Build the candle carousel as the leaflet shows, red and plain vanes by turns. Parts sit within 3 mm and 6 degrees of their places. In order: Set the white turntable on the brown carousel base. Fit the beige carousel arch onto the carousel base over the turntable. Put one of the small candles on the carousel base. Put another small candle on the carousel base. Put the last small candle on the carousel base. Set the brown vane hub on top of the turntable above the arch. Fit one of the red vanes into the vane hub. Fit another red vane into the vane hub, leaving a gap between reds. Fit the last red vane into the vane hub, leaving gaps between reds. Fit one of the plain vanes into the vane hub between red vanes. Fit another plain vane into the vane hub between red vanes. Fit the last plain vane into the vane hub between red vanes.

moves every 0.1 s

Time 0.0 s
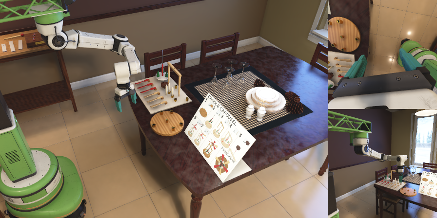C541 R448753551504600495430499429094e433700635

hold
B502500500
B507501500
B514503500
B520504500
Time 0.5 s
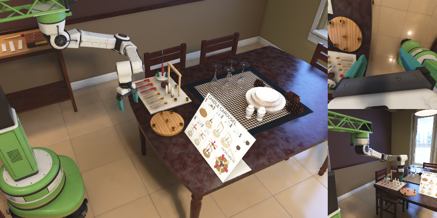C541 R452753553504600495430499429094e436700637

B526505500
B530506500
B533507500
B534507500
B534506500
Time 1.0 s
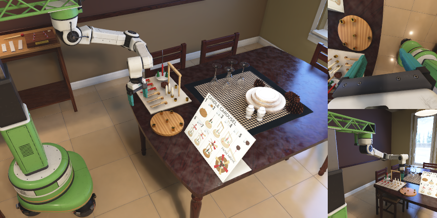C541 R465753565504600495430499429094e449700648

B532506500
B529506500
B525505500
B520504500
B513502500
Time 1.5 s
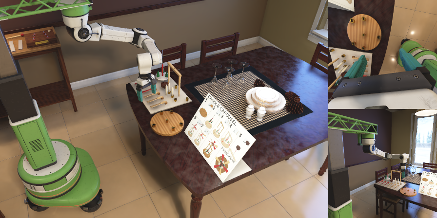C541 R476753573504600495430499429094e460700658

B506501500
hold
hold
hold
R513494491494495497460
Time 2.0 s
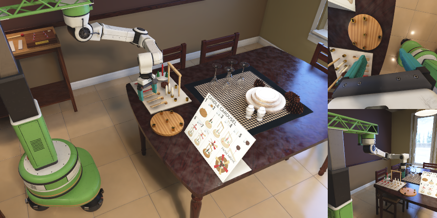C541 R477753574505600494430499429094e461700659

R529488482487489493460
R544480477480483490460
R555473476476480489500
R561467479474478488460
R562463484474478488460
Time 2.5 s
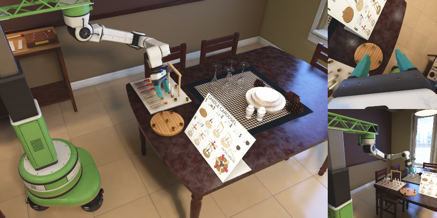C541 R503740562529588462455478413068e458706660

R561460491474479488462
R560457497474480488500
R558455504474480488500
R556453509474480488500
R554452516474481488500
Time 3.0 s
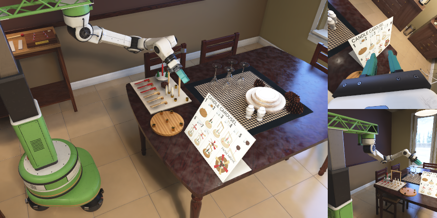C541 R534717563562556445479444420034e454714659

R551451521474482488500
R548450527473482488500
R545450531473483488500
R541451536473484488500
R537451540474485488500
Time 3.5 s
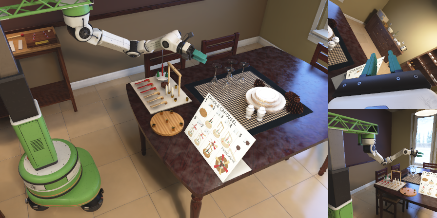C541 R558692579585515450485415449034e451720656

R532451545474485488500
R527451548474486487500
R521451550474488486500
R517451552474489486500
R512452555474490486500
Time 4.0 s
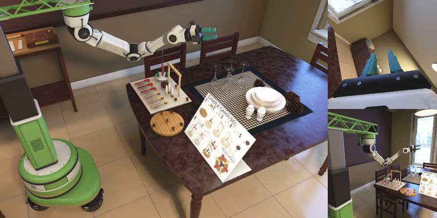C541 R571666605593476473472405488034e451724651

R508454556474491486500
R503457559473492486500
R498459561472493485500
R494464564471493484500
R491469565469494484500
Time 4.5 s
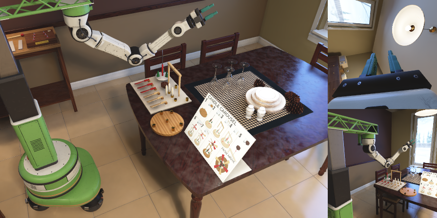C541 R571645637584446505447420528034e454725642

R486476567468496484500
R482483569467496483500
R479491570466496482500
R477498567466497481500e510495471
R473504566466497481500e510493474
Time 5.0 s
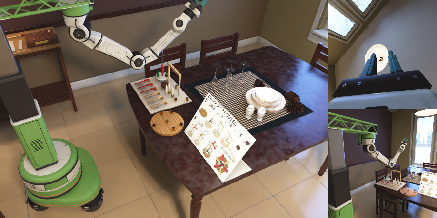C541 R561639674564438545427468560034e458725628

R470510564466496481500e510491475
R468516561466495480500
R466521559466494479500
R465527555467494479500
R463532551467493479500
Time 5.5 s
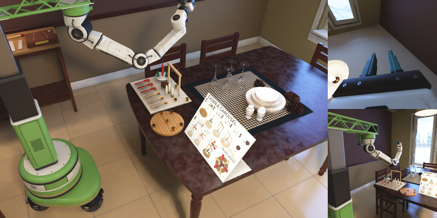C541 R544650705539459582422532553034e463719617

R462537546467492479500
R462541541468492479500
R462545537468491479500
R461548532468490478500
R462551525468489479500
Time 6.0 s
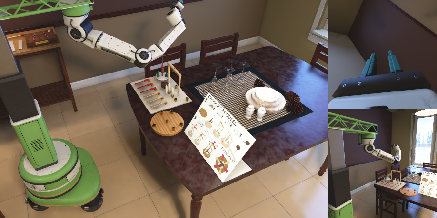C541 R524674725516502599439579508034e469709608

R464554520469488479500e510476494
R465556514469487479500e509477497
R466557508469487480500
R468556501470487480500
R470556496470486480500
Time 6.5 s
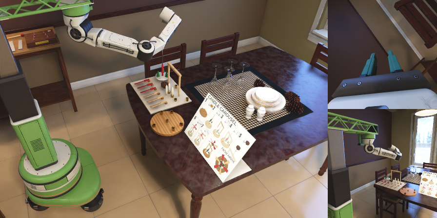C541 R506704730505552585476584451034e473696606

R474555490470486480500
R476552484470485480500
R480548479471485480500
R484544475471485480500
R489539471472486481500
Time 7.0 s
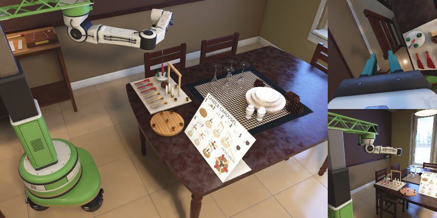C541 R495731720513586549521546414034e477681609

R494533469473486482500
R498524472477488484500
R500516477481491487500
R501510482486494490500
R501506487490495493500
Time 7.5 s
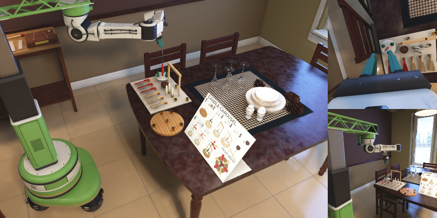C541 R495741708528594522542508410034e478670614

R501503491494497496500
R501502494496498498500
R501501497498499498500
R500500499
hold
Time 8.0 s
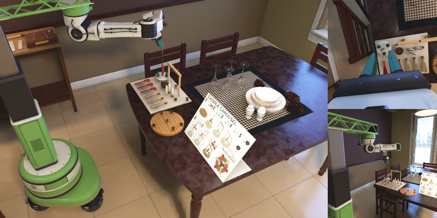C541 R495742705532593516545500411034e478668615

hold
hold
R501508501
R502517503
R503522504
R504522504
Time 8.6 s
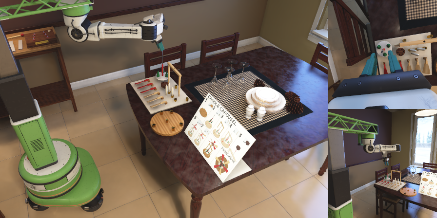C541 R496749706532593516545500411034e478672616

R504521503
R505520503
R505519504
R506518504
R505516503
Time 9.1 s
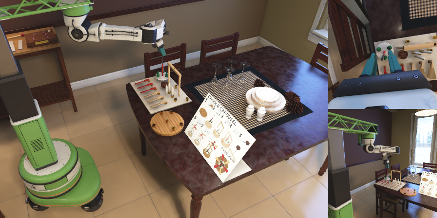C541 R499760708532593516545500411034e478679620

R505514502
R503508501
hold
R500499500
hold
R500500500500500500466
hold
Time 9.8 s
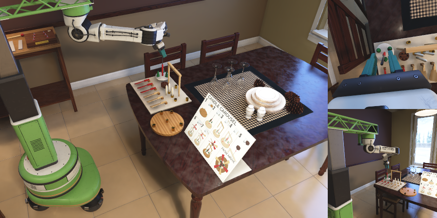C541 R500763709532593517545500411034e477681621

hold
hold
hold
hold
hold
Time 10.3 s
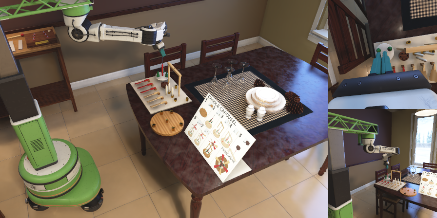C541 R500763709532593517545500411006e477681621

hold
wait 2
R500490500
R499480500
R498472498
R494471495
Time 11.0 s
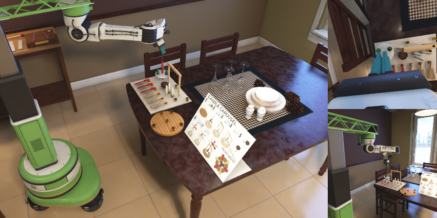C541 R500756708532593517546500411005e478677620

R487469483
R479469471
R479474456
R482481446
R489486440
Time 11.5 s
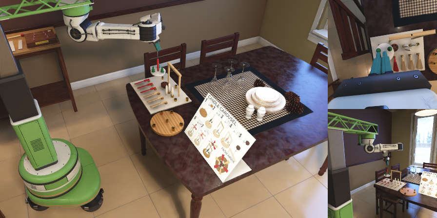C541 R491742691532593517545500411005e477666601

R495488438
R501491437
R505493437
R508494438
R510494438
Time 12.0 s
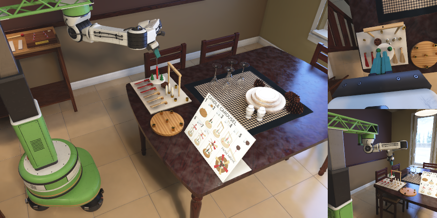C541 R491737661532593517545500411005e465661569

R512495438
R514496439
R514498439
R515499439499500500500
R515500439
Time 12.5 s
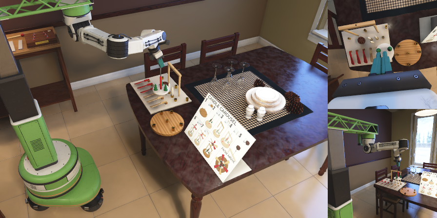C541 R498736625532593516546500411005e444659544

R515502439
R514505439
R514508440
R513513444
R510519450
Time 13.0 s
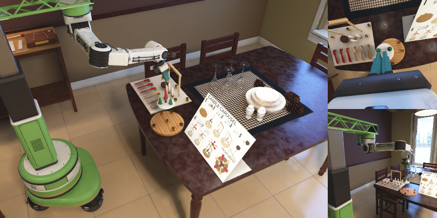C541 R506739594532593516545500411005e426663532

R506524465
R503525481500500500500
R501522493
R500517499
R500509500
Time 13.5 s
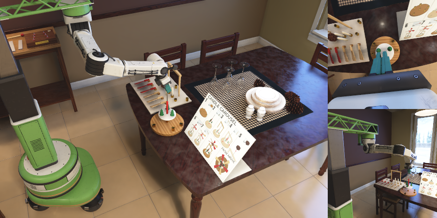C541 R507750583532593516546500411005e423672531

hold
hold
hold
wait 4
R500500501
R500503501
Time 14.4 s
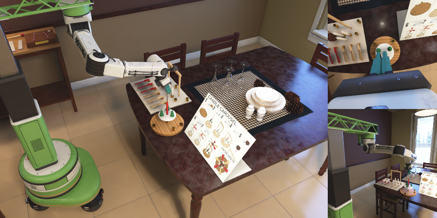C541 R507752584532593516546500411005e423672531

R500505501
R500505500
R500505500
R500505500
R500505500
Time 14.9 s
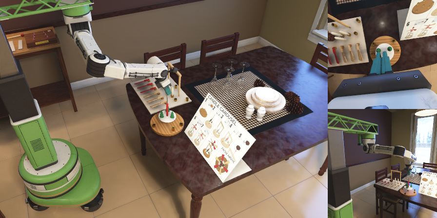C541 R508755584532593516546500411005e423674531

R500505500
R500506500
R500505500
R500505500
R500505500
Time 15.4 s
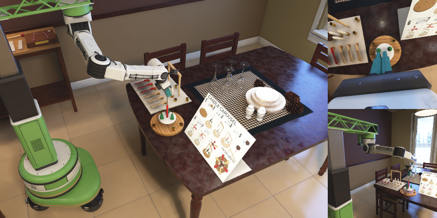C541 R508759584532593516546500411005e424676531

R500505500
R500505500
R500504500
hold
hold
R499499501500500500517
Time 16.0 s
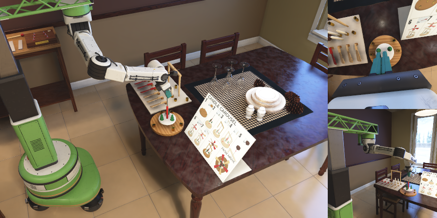C541 R508761584532593516546500411005e424677532

hold
R500500500
R500500500
hold
hold
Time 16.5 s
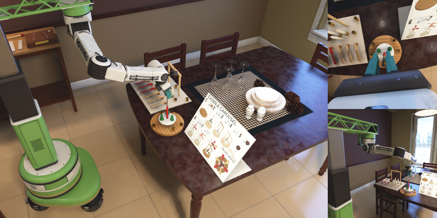C541 R508761584532593516546500411022e424677532

hold
hold
R500489500500500500513
R500477500
R502469500500502500500
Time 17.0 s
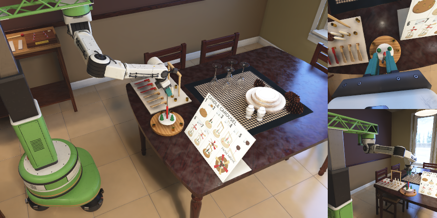C541 R508754584532593516545500411022e424674531

R504467503500504500500
R508467513500508500500
R511469526500512500500
R510475540500518500500
R507482550500522500500
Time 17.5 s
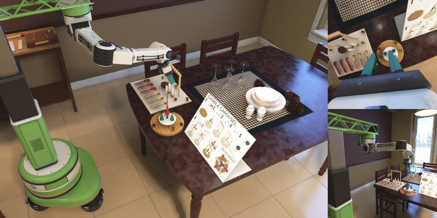C541 R512739597534593509524500403035e432662536

R504488556500526501500
R502492558500528501500
R500496558500529500500e548496546
R500499556500530500500
R500501555500531500500
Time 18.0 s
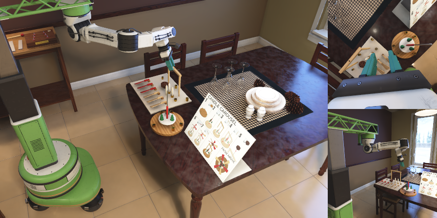C541 R513737627533594491473500404035e457657558

R500502556500531500500
R500504557500530500500
R500507557500530501500
R500510557501529501500
R501512557501527500500
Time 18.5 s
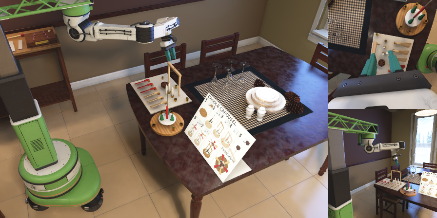C541 R514740654524594476430499428035e475663592

R503517554500524499500
R505523549500521500500
R506528534501516500500
R506530518501511500500
R505527504500506499500
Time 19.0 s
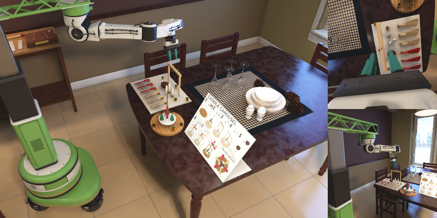C541 R516754675514594470410499457035e478675619

R503522497
R502513496
R501504498501500500500
hold
hold
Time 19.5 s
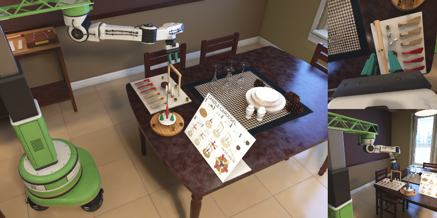C541 R517759675514594470409500458035e478678620

R502508497
R503516494
R503520493
R502519494
R502518494500499500500
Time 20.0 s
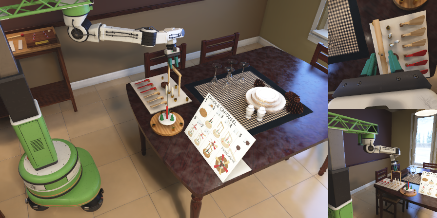C541 R518767672514594470409500458035e477682619

R502515495
R502508497
R501502499
hold
R499500500
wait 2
R500499500500500500465
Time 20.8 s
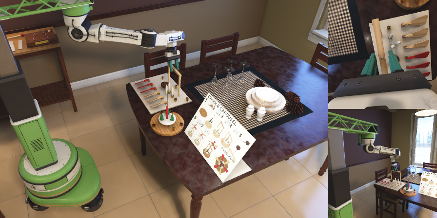C541 R519770671514594470409500457035e477685619

hold
hold
hold
hold
hold
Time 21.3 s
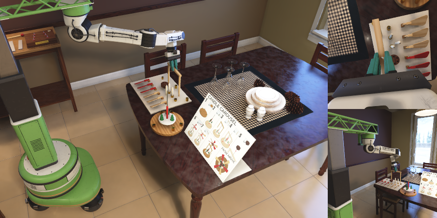C541 R519770671514594470409500457016e477685619

hold
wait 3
R500490500
R500479499
R500467495
R500461489
